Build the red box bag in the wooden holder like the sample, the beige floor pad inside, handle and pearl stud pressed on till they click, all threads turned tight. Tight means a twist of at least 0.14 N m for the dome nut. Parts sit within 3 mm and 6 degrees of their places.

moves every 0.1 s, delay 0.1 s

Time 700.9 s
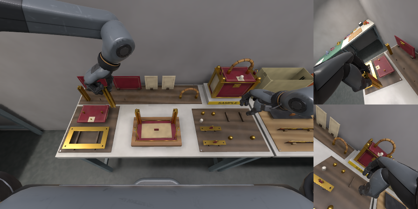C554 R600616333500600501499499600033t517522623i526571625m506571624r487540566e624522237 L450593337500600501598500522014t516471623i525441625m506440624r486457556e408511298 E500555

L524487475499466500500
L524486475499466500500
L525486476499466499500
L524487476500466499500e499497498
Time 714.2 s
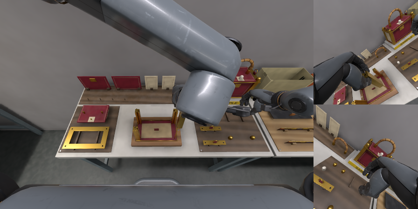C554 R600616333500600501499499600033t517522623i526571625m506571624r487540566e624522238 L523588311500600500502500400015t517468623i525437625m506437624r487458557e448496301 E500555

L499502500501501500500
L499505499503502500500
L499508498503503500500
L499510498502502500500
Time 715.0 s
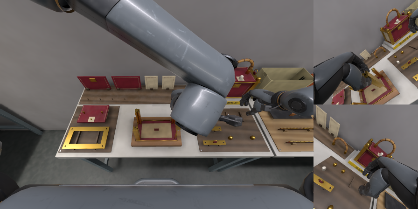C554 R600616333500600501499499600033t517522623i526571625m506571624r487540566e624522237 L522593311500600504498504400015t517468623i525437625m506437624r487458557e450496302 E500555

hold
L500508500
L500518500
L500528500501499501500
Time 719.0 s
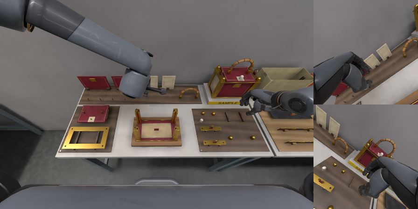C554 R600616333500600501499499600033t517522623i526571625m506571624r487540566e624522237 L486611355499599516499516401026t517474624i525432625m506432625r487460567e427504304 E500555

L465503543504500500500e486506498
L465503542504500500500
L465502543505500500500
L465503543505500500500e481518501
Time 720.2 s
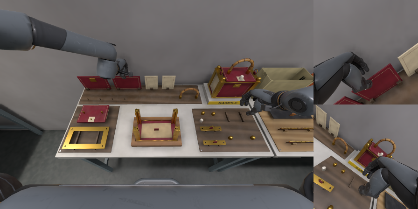C554 R600616333500600501499499600033t517522623i526571625m506571624r487540566e624522237 L454622394499596528499528404026t517474624i525432625m506432625r487460567e415521307 E500555

hold
hold
L501508500501501500500t500495500i500505500m500506500
L501515500
L500518500t500495500i500505500m500506500
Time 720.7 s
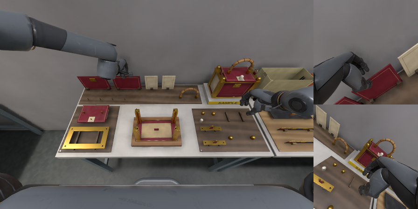C554 R600616333500600501499499600033t517522623i526571625m506571624r487540566e624522237 L454623394499596528499528404024t517473624i525433625m506433625r487460567e415522307 E500555

L500515501t500496500i500505500m500506500
L500509501t500496500i500505500m500506500
L500503503t500496500i500505500m500506500
Lt500495500i500505500m500506500
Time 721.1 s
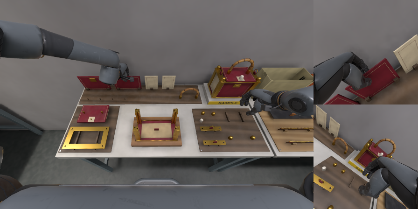C554 R600616333500600501499499600033t517522623i526571625m506571624r487540566e624522237 L455629394499596528499528404011t517468624i525439625m506441625r487460567e416527309 E500555

Lt500495500i500505500m500506500
Lt500495500i499506500
Lt500497499i500502499m500503498
Lt501489496i500504498m500506496r500500498
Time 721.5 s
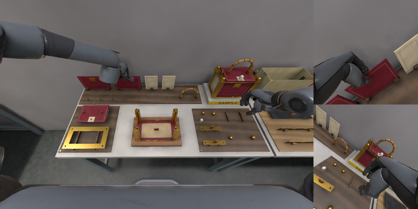C554 R600616333500600501499499600033t517522623i526571625m506571624r487540566e624522237 L455629395499596529499529404002t517464624i524445625m506446626r487460567e416527309 E500555

Lt502482493i500507497m500509495r500500497
Lt502480492i499508497m500510495
Li499509497m500511495r500500497
Lr500500497
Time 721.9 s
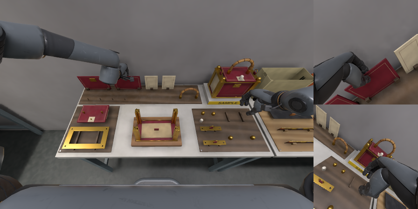C554 R600616333500600501499499600033t517522623i526571625m506571624r487540566e624522237 L455629395499596528498528404000t517462623i524446624m506447625r487460564e416527309 E500555

L500499500i499509496m500511494r500500497
L500497500r500500497
L500494500
L500487499t503481493r500499497
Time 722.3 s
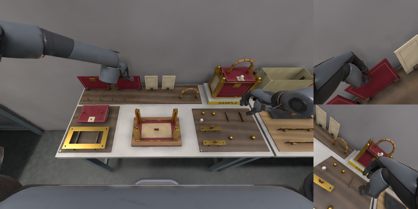C554 R600616333500600501499499600033t517522623i526571625m506571624r487540566e624522237 L455629395499596529499528404000t517462623i524447624m506447625r487459560e416527309 E500555

L501478497500499500500
L503466494500495499500
L506461490500489499500m500510495r500499499e504471491
L511468485499479500500
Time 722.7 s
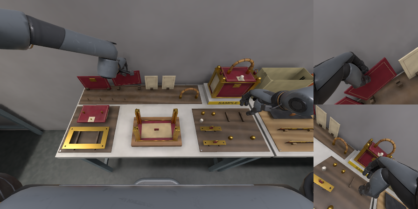C554 R600616333500600501499499600033t517522623i526571625m506571624r487540566e624522237 L455618393498596529504529404000t517462623i524446624m506448624r487459557e415520306 E500555

L516478480498470500500
L519484478497467500500
L518487477497466500500
L517487477498466499500
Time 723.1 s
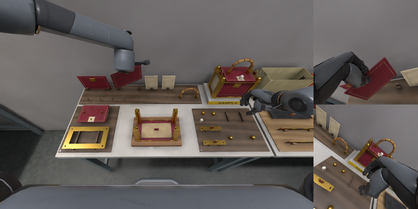C554 R600616333500600501499499600033t517522623i526571625m506571624r487540566e623522237 L461608385488596523543526414000t517462623i524446624m506448625r487458557e422513307 E500555

L517487477498466499500
L518487477498466499500
L518487477498466499500
L518487478499466499500
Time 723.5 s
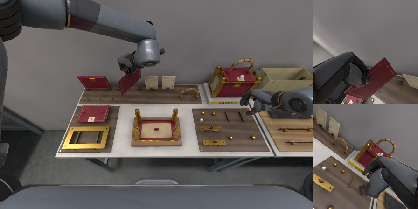C554 R600616333500600501499499600033t517522623i526571625m506571624r487540566e624522237 L469602375481597514580523445000t517462623i524446624m506448625r487458557e435514311 E500555

L518487478499465499500
L517487478499465499500e526510505
L516487477499466499500e527504502
L516488477499466499500e527499499
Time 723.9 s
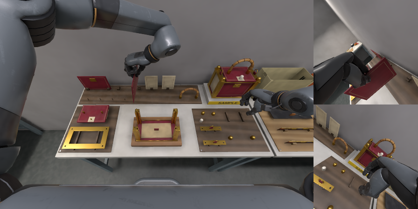C554 R600616333500600501499499600033t517522623i526571625m506571624r487540566e624522237 L476597365479598503597521491000t517462623i524446624m506448625r487458557e446518313 E500555

L517487478500466498500e524498498
L517487479500466498500e516502499
L516487478500466499500e508506501
L515487478500466499500e504502500
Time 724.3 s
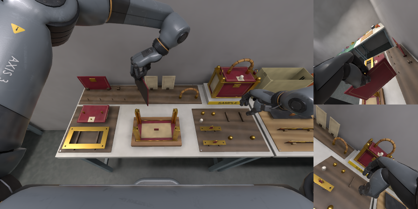C554 R600617333500600501499499600033t517522623i526571625m506571624r487540566e623522238 L483591355483598493590518538000t517462623i524446624m506448625r487458557e455518313 E500555

L515487478500466498500e501496498
L515486478501466498500e495494499
L515486477501466499500
L516487477501466499500
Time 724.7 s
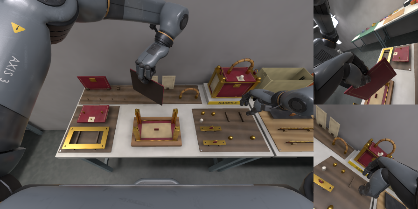C554 R600616333500600501499499600033t517522623i526571625m506571624r487540566e623522237 L490585345490599488562516577000t517462623i524446624m506448625r487458557e455517312 E500555

L515488478501466499500
L514490479501468499500
L513494480500471499500
L510505485500478500500
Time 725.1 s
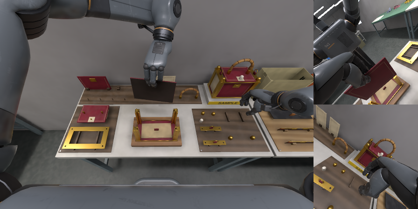C554 R600616333500600501499499600033t517522623i526571625m506571624r487540566e624522237 L497581336497599487520513597000t517462623i524446624m506448625r487458557e446514312 E500555

L506517491500486500500
L503522496500493499500
L501521499
L500512500
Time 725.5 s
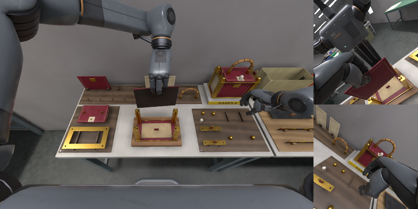C554 R600616333500600501499499600033t517522623i526571625m506571624r487540566e624522237 L500588333500599487502513599000t517462623i524446624m506448625r487458557e441515312 E500555

hold
hold
hold
hold
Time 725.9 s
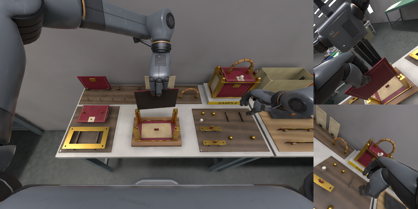C554 R600616333500600501499499600033t517522623i526571625m506571624r487540566e624522238 L500590333500599487502513599000t517462623i524446624m506448625r487458557e441517313 E500555

L499505500500502500500
L499509499501505500500
L500511499501506500500
L500509499501505500500
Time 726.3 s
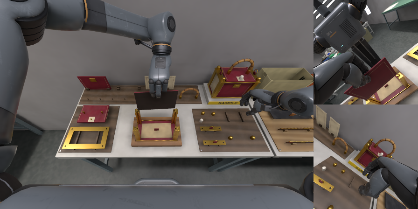C554 R600616333500600501499499600033t517522623i526571625m506571624r487540566e624522237 L499592332499599488507512599000t517462623i524446624m506448625r487458557e442517313 E500555

L499506500
L499502500500501500500t501480492m500508496
hold
hold
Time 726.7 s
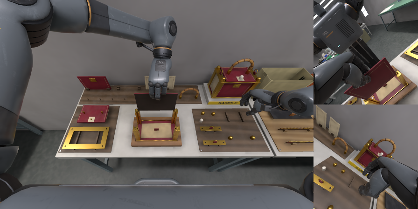C554 R600616333500600501499499600033t517522623i526571625m506571624r487540566e624522237 L499594332499599488510512599000t517462623i524446624m506448625r487458557e443519313 E500555

L501502500
L501505500
L500507500500499500500
L500507500
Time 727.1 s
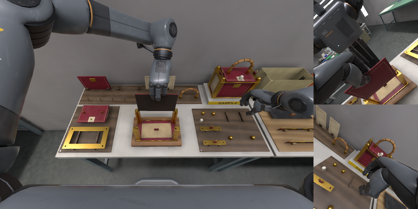C554 R600616333500600501499499600033t517522623i526571625m506571624r487540566e624522238 L499596332499599488510512599000t517462623i524446624m506448625r487458557e443519314 E500555

hold
L500501500
hold
hold
L499510499
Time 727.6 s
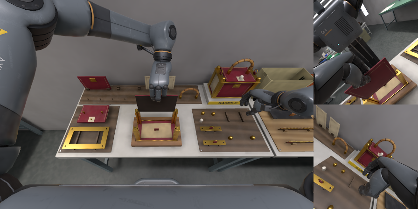C554 R600616333500600501499499600033t517522623i526571625m506571624r487540566e624522237 L500597333499599488510512599000t517462623i524446624m506448625r487458557e443520314 E500555

L499521499
L499529500
L500533500
L500535500
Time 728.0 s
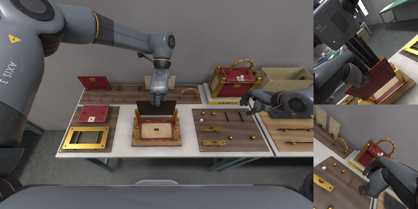C554 R600616333500600501499499600033t517522623i526571625m506571624r487540566e624522237 L499607332499599488510512599000t517462623i524446624m506448625r487458557e444525315 E500555

L500534500501499499500
L500530500
L500525499
L500519499e505509501
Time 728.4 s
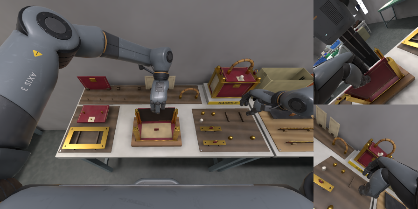C554 R600616333500600501499499600033t517522623i526571625m506571624r487540566e624522237 L499621332500599489509511599000t517462623i524446624m506448625r487458557e446533317 E500555

L500512500
L500505500
hold
hold
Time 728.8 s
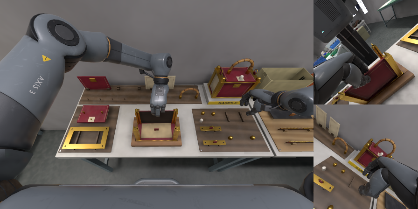C554 R600616333500600501499499600033t517522623i526571625m506571624r487540566e624522238 L499625332500599489509511599000t517462623i524446624m506448625r487458557e447536317 E500555

Lt501490497i500504499m500505498
L500501500500499500500t501500500i500501500m500501500
Lt500501500i500499500m500499500
L500501500500500500500t500501500i500498500m500498500
Lt500501500i500497500m500498500
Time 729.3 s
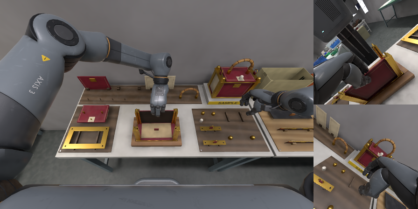C554 R600616333500600501499499600033t517522623i526571625m506571624r487540566e624522238 L499626333500599489508511599002t517464624i524445625m506447625r487458557e447536318 E500555

L500499500t500502500i500497500m500497500
L500489500t500508500i501492500m500489500r500501504
L499477500500501500500t500510500i501490500m500487500r500501505
L496465502500505500500i501491500r500501505
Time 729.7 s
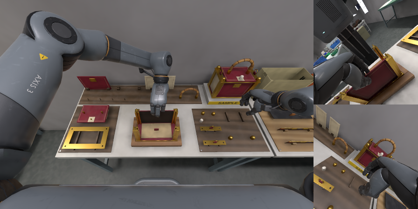C554 R600616333500600501499499600033t517522623i526571625m506571624r487540566e624522237 L499622332500599489509511599013t517469624i525439625m506439625r487458559e447535317 E500555

L490459506499510500500t500504500r500501505
L481471514499520500500m500499499r500501505
L472489521498529501500
L467500523498533502500e513497499
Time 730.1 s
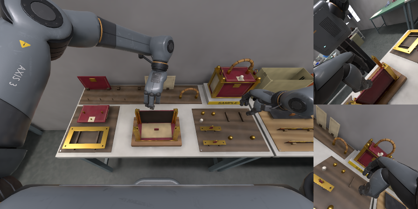C554 R600616333500600501499499600033t517522623i526571625m506571624r487540566e624522238 L493609337498599489530512595026t517475624i525432625m506432625r487460566e446527316 E500555

L466502524499534502500e511493498
L466502524499535502500
L466502523499535502500
L467503523499535502500
